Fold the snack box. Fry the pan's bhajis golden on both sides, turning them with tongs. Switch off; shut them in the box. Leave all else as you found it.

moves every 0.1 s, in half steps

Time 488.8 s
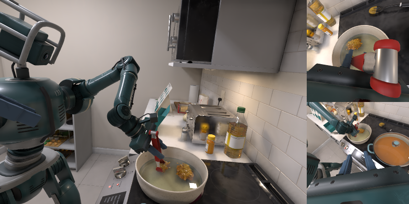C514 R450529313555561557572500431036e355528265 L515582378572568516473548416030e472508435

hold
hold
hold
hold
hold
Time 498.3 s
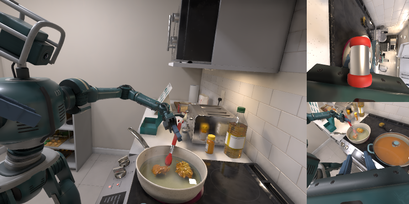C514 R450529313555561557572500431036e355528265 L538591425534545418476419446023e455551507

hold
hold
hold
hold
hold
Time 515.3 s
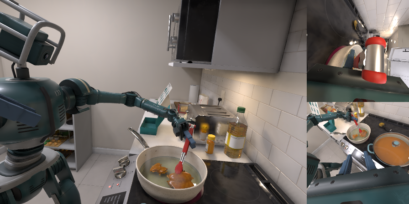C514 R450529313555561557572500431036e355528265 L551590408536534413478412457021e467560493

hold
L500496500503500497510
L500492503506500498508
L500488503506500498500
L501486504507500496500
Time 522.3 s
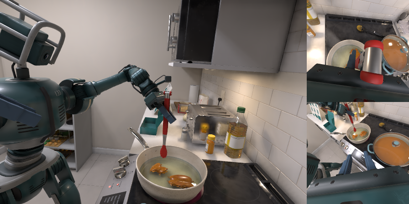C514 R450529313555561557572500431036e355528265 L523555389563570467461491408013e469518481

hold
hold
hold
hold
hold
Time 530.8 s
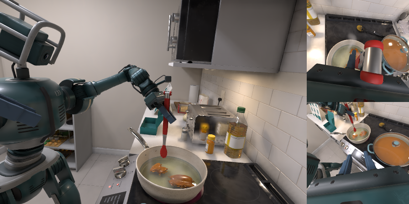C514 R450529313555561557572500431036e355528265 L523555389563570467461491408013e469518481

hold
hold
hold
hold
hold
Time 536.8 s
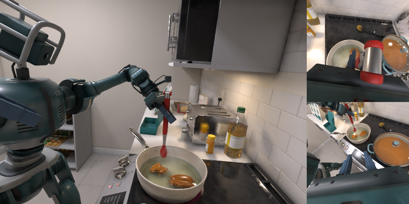C514 R450529313555561557572500431036e355528265 L523555389563570467461491408013e469518481

hold
hold
hold
hold
hold
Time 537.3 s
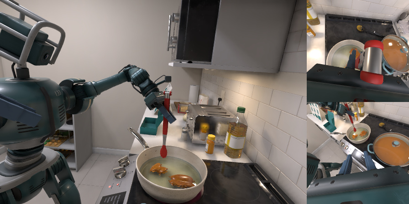C514 R450529313555561557572500431036e355528265 L523555389563570467461491408013e469518481

hold
hold
hold
hold
hold
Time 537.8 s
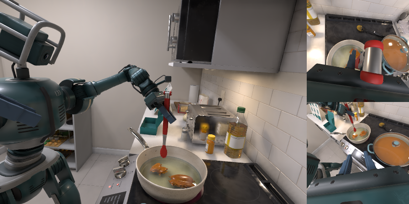C514 R450529313555561557572500431036e355528265 L523555389563570467461491408013e469518481

hold
hold
hold
hold
hold
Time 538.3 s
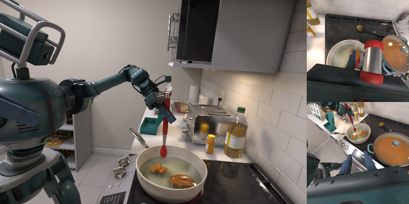C514 R450529313555561557572500431036e355528265 L523555389563570467461491408013e469518481

hold
hold
hold
hold
hold
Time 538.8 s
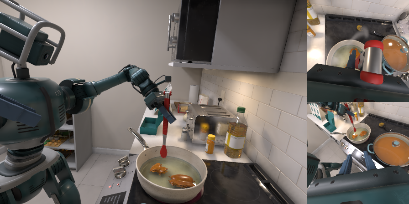C514 R450529313555561557572500431036e355528265 L523555389563570467461491408013e469518481

hold
hold
hold
hold
hold
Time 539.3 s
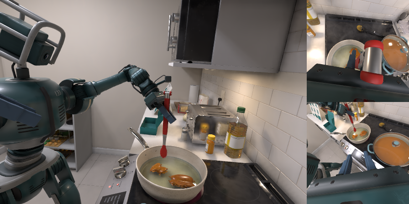C514 R450529313555561557572500431036e355528265 L523555389563570467461491408013e469518481

hold
hold
hold
hold
hold
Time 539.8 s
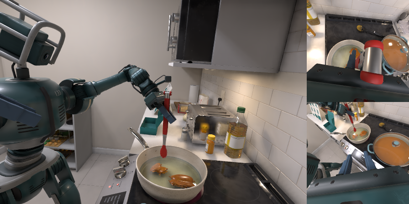C514 R450529313555561557572500431036e355528265 L523555389563570467461491408013e469518481

hold
hold
hold
hold
hold
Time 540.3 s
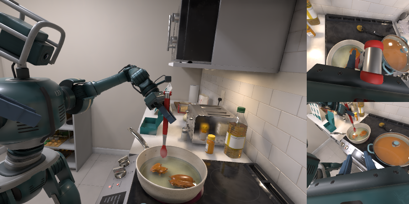C514 R450529313555561557572500431036e355528265 L523555389563570467461491408013e469518481

hold
hold
hold
hold
hold
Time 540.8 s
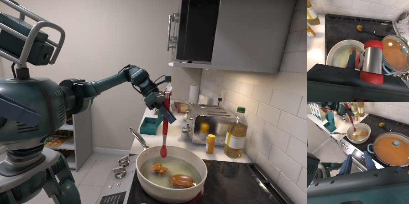C514 R450529313555561557572500431036e355528265 L523555389563570467461491408013e469518481

hold
hold
hold
hold
hold
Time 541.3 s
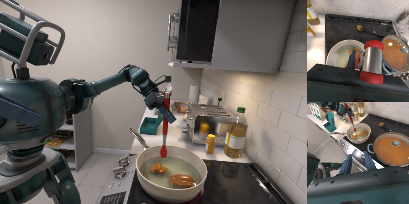C514 R450529313555561557572500431036e355528265 L523555389563570467461491408013e469518481

hold
hold
hold
hold
hold
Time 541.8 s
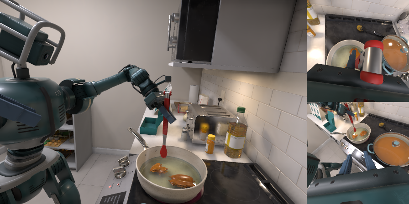C514 R450529313555561557572500431036e355528265 L523555389563570467461491408013e469518481

hold
hold
hold
hold
hold
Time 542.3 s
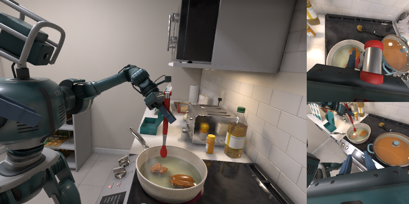C514 R450529313555561557572500431036e355528265 L523555389563570467461491408013e469518481

hold
hold
hold
hold
hold
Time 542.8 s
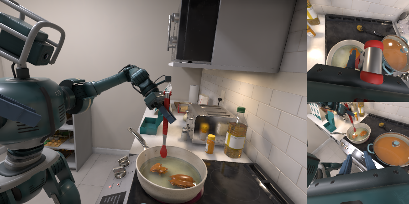C514 R450529313555561557572500431036e355528265 L523555389563570467461491408013e469518481

hold
hold
hold
hold
hold
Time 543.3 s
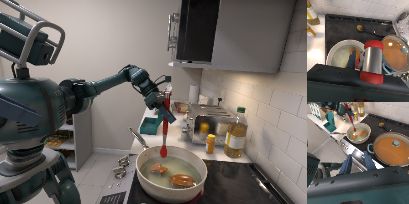C514 R450529313555561557572500431036e355528265 L523555389563570467461491408013e469518481

hold
hold
hold
hold
hold
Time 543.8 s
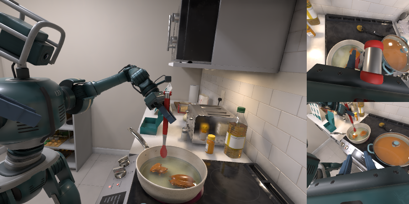C514 R450529313555561557572500431036e355528265 L523555389563570467461491408013e469518481

hold
hold
hold
hold
hold
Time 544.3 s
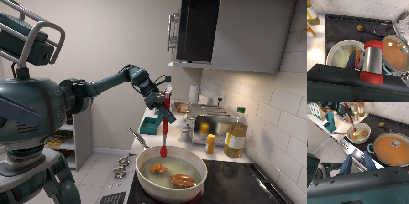C514 R450529313555561557572500431036e355528265 L523555389563570467461491408013e469518481

hold
hold
hold
hold
hold
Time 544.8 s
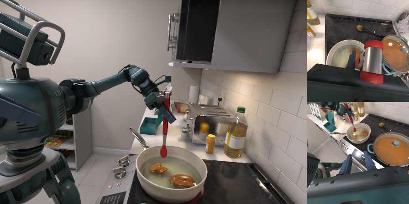C514 R450529313555561557572500431036e355528265 L523555389563570467461491408013e469518481

hold
hold
hold
hold
hold
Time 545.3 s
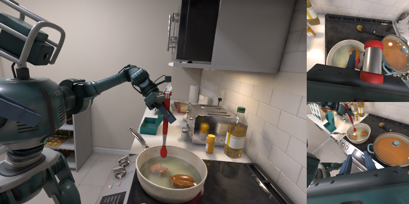C514 R450529313555561557572500431036e355528265 L523555389563570467461491408013e469518481

hold
hold
hold
hold
hold
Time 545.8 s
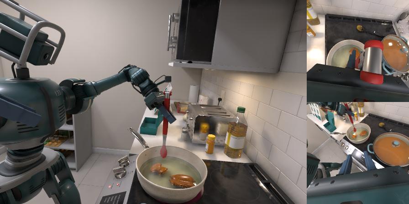C514 R450529313555561557572500431036e355528265 L523556389563570467461491408013e469518481

hold
hold
hold
hold
hold
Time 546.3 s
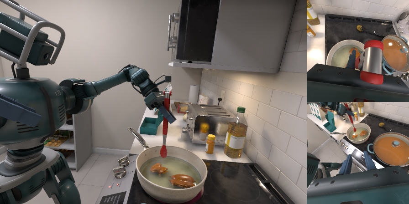C514 R450529313555561557572500431036e355528265 L523556389563570467461491408013e469518481

hold
hold
hold
hold
hold
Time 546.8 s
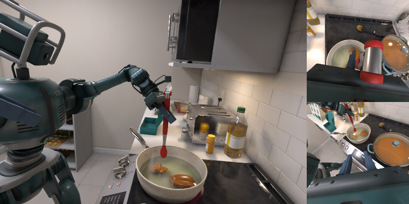C514 R450529313555561557572500431036e355528265 L523555389563570467461491408013e469518481

hold
hold
hold
hold
hold
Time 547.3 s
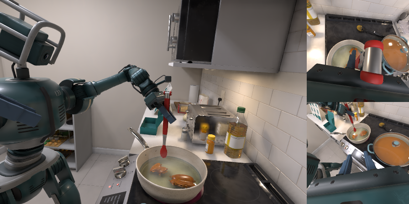C514 R450529313555561557572500431036e355528265 L523555389563570467461491408013e469518481

hold
hold
hold
hold
hold
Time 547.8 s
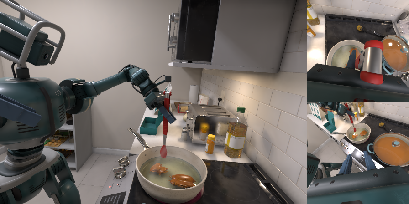C514 R450529313555561557572500431036e355528265 L523555389563570467461491408013e469518481

hold
hold
hold
hold
hold
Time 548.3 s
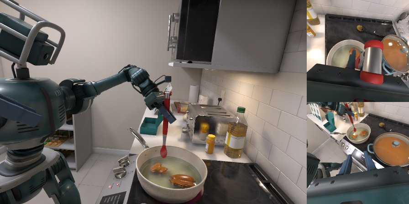C514 R450529313555561557572500431036e355528265 L523555389563570467461491408013e469518481

hold
hold
hold
hold
hold
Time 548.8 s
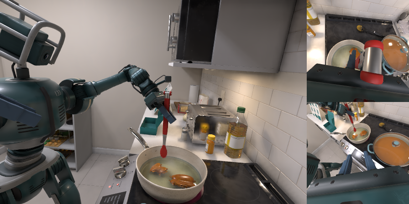C514 R450529313555561557572500431036e355528265 L523555389563570467461491408013e469518481

hold
hold
hold
hold
hold
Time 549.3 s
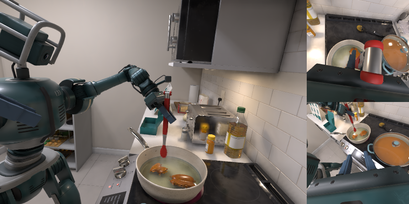C514 R450529313555561557572500431036e355528265 L523555389563570467461491408013e469518481

hold
hold
hold
hold
hold
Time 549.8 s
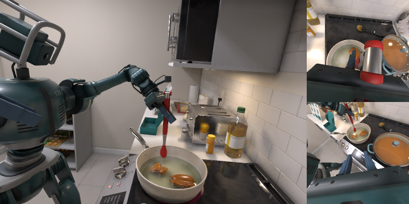C514 R450529313555561557572500431036e355528265 L523555389563570467461491408013e469518481

hold
hold
hold
hold
hold
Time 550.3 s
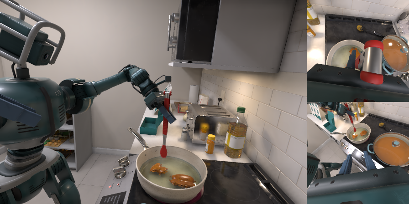C514 R450529313555561557572500431036e355528265 L523555389563570467461491408013e469518481

hold
hold
hold
hold
hold
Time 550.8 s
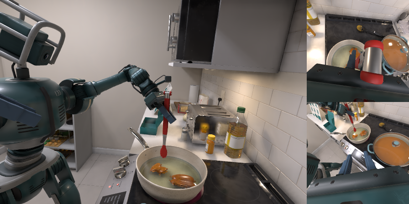C514 R450529313555561557572500431036e355528265 L523555389563570467461491408013e469518481

hold
hold
hold
hold
hold
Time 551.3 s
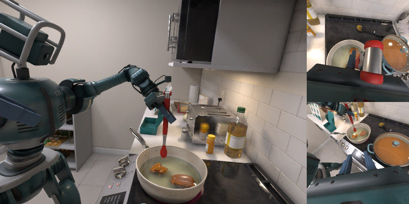C514 R450529313555561557572500431036e355528265 L523555389563570467461491408013e469518481

hold
hold
hold
hold
hold
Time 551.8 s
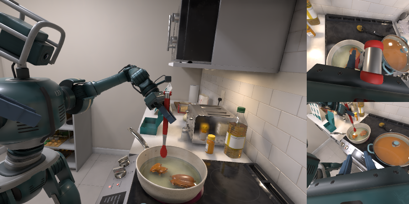C514 R450529313555561557572500431036e355528265 L523555389563570467461491408013e469518481

hold
hold
hold
hold
hold
